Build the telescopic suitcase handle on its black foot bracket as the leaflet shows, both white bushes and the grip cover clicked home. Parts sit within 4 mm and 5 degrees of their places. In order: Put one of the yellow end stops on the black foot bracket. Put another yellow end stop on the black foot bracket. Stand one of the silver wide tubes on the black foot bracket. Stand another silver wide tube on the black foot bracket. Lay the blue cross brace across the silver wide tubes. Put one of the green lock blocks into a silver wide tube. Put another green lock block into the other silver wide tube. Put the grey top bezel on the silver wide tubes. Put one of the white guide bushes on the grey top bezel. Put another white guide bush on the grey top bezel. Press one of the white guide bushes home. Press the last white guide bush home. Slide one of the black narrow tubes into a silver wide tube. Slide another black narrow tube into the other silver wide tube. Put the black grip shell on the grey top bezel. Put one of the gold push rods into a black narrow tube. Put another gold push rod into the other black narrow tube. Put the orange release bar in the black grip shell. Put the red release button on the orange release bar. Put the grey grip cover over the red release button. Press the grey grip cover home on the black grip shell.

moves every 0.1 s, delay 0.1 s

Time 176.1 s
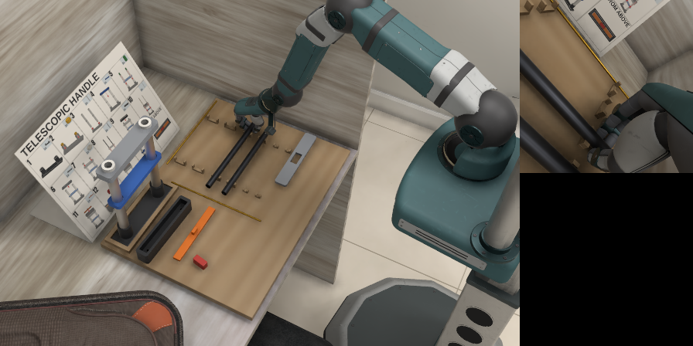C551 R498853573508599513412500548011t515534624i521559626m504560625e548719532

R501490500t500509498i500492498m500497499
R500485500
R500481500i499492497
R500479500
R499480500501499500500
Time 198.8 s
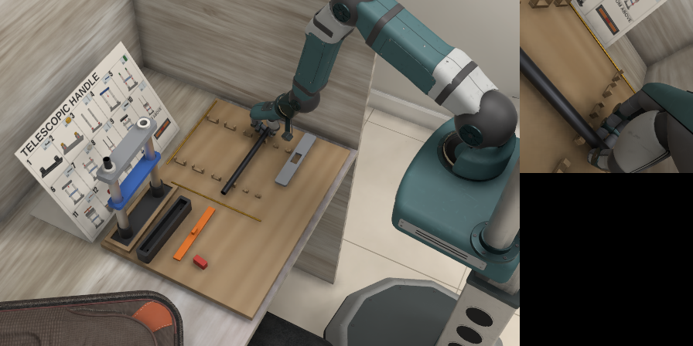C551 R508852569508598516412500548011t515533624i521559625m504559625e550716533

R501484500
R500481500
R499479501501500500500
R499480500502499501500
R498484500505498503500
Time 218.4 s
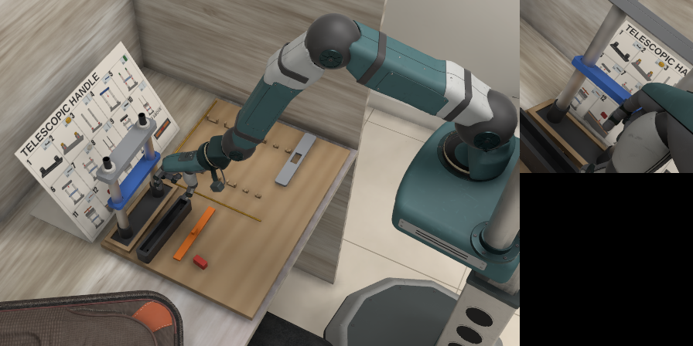C551 R452828499477597490407481533032t515515624i515579625m506544574e534706491

R491525491488510495500
R493522492490509496500
R495515495492507497500
R497509497495505498500
R499504499
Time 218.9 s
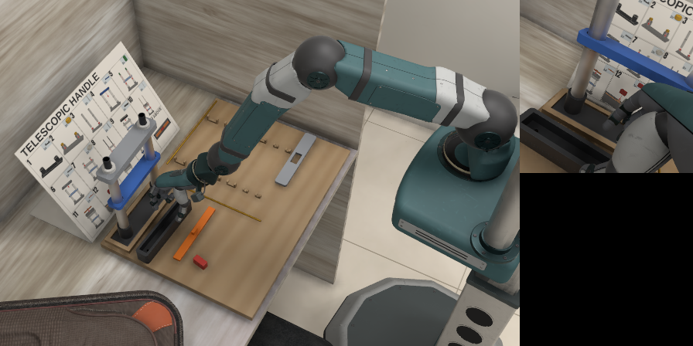C551 R448840494482595473413498550032t515515624i515579625m506544574e530717490

hold
R500500500
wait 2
R499504499
R498508497
R498512496
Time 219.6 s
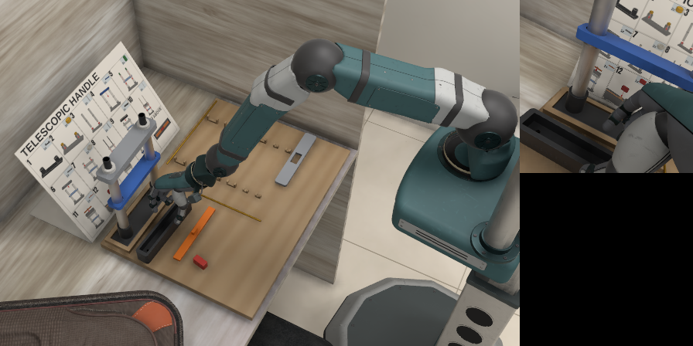C551 R447841493483594472414500552032t515515624i515579625m506544574e529719490

R498514496500500500500
R498514496
R498512496499500501500
R498508497
R499505499500500500500
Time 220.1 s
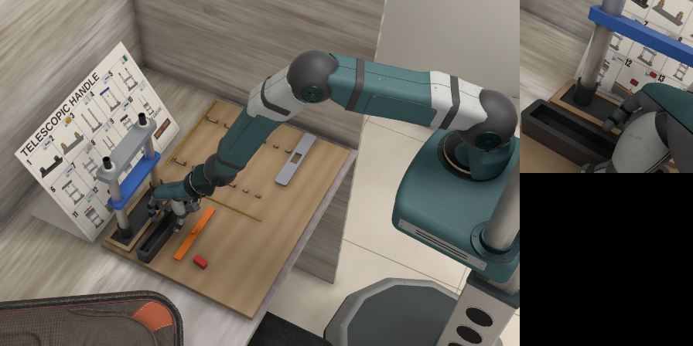C551 R446848491482594471414500551032t515515624i515579625m506544574e528725489

R500502500
hold
hold
R500500500t500505500i500495500
hold
Ri500495500
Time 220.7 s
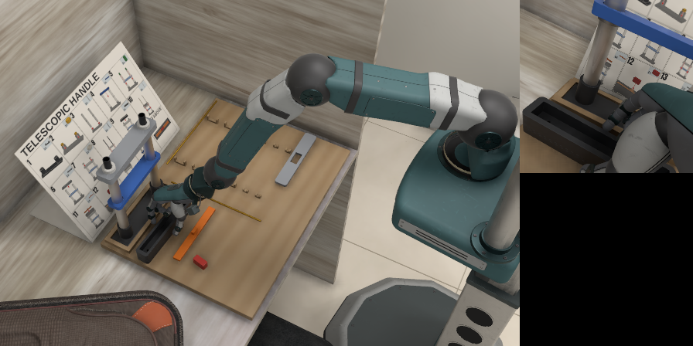C551 R446849490482594471414500551032t515515624i515579625m506544574e527726489

Rt500504500i500495500
Ri500495500
Rt500503500i500495500
Rt500503500i500495500
Rt500503500i500495500
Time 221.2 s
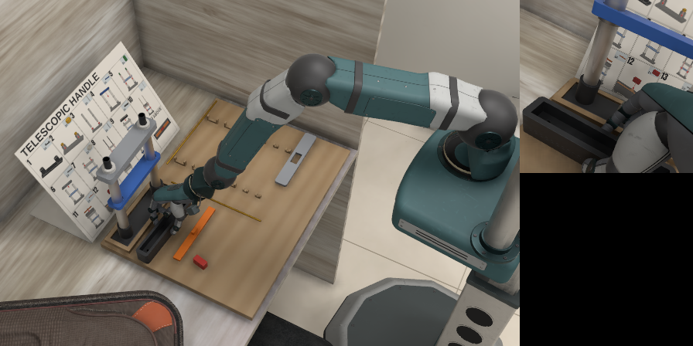C551 R446849490482594471414500551021t515522624i515571625m506544574e527726489

Rt500503500i500501500
Rt500502500i500496499
Rt500508499i501490498m500500498
Rt501513497i502484496m500500497
Rt501515497i502484496m500500497
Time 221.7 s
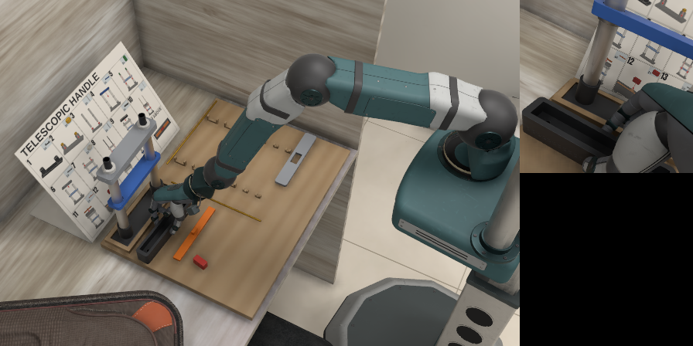C551 R446849490482594471414500551018t515523624i515568625m506544573e527726489

Rt501516496i502484496m500500497
Rm500500497
Rm500500497
Rm500500497
R500498500
R500496500m500500497
R500489500
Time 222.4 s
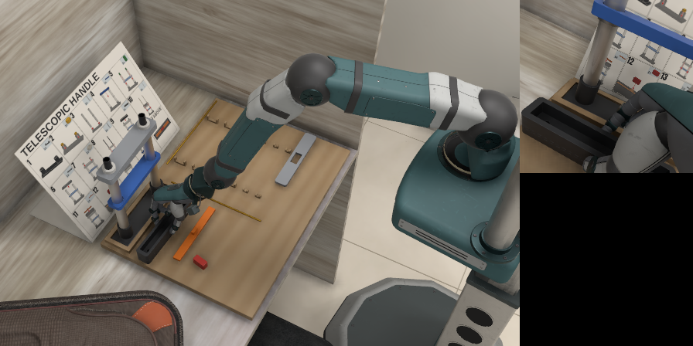C551 R446849490482594471414500551017t515524624i516568626m506544567e527726489

R501481501m500500497
R503470503501499499500
R505461505501499497500
R507454507502499496500m500501499
R508450509502499496500
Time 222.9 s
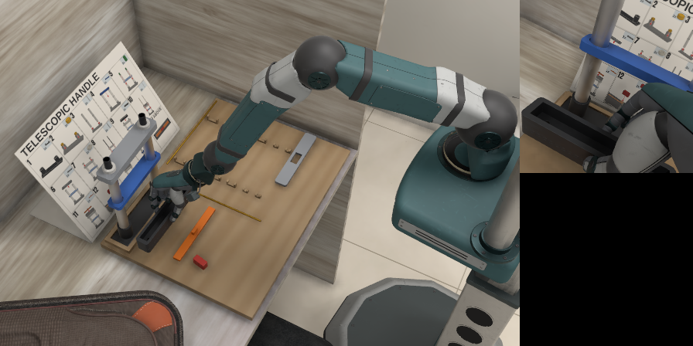C551 R447835492485595472414501550017t515524624i515568626m506544564e530716489

R509448509502498496500
R508447509502498495500
R505447507501499495500
R501447505500500496500
R495448502499502497500
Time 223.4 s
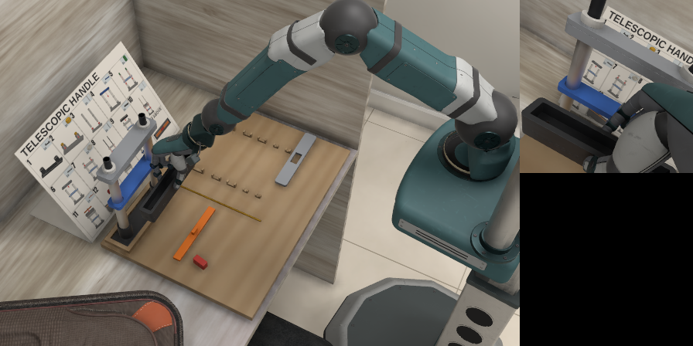C551 R451809496492596474413505549017t515524624i515568626m506545563e541695490

R490448499497503498500
R487448496496504498500
R486448495496504499500
R483451498497503498500
R479455501498502496500
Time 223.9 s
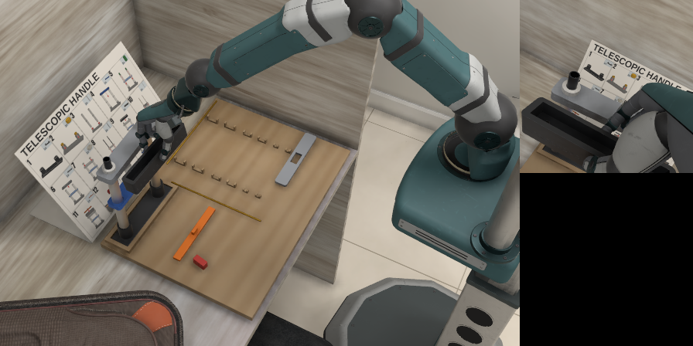C551 R446783495493595470416511553017t515524624i515568626m506545563e549684488

R473463507499501494500
R467473512500499492500
R468485515501497492500
R473495515502496493500
R482501511501497495500
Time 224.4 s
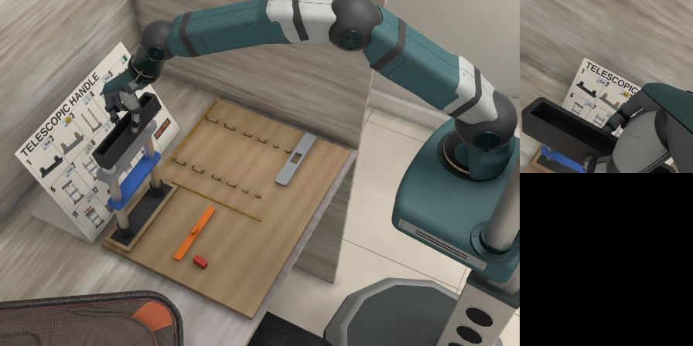C551 R432768500505595470417521552017t515524624i515568626m506545563e542693490

R490503505
R496503501
hold
hold
R500500501500500500500
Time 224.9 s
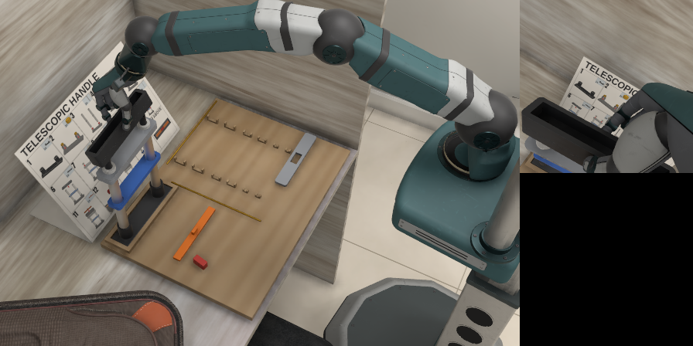C551 R428770502509595470417523551017t515524624i515568626m506545563e536702492

hold
hold
R501502500
R501504500500499500500
R502505501
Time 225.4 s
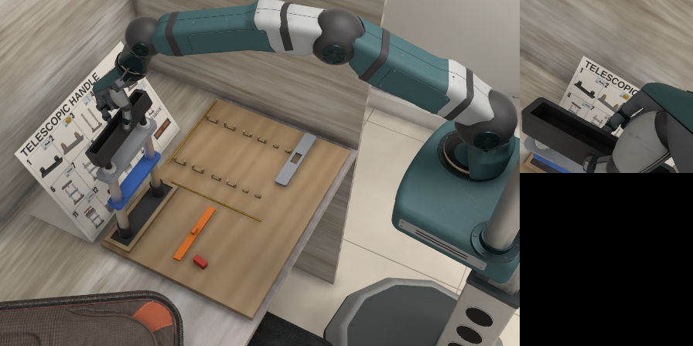C551 R428770502509595471417523551017t515524624i515568626m506545563e536703492

R503504501
R503503501500500500500
R502502500
R499503500501498499500
R497504501502495499500
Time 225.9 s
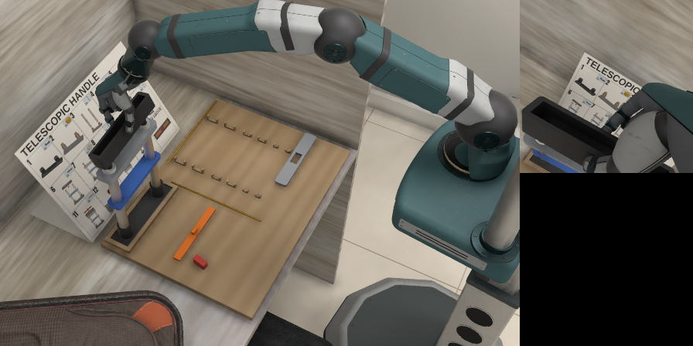C551 R429772503509595471417523550017t515524624i515568626m506545563e537702492

R496505501503493498500
R496503501503493498500
R498502501502495499500
R499500501
hold
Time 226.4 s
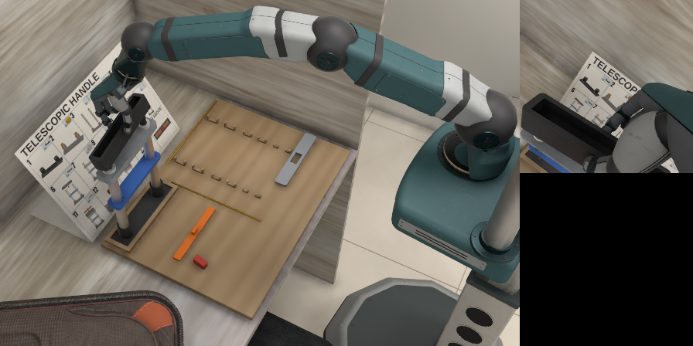C551 R428774503514596476413524543017t515524624i515568626m506545563e534707492

hold
hold
R501501500
R501502501500499499500
R502503501500500499500
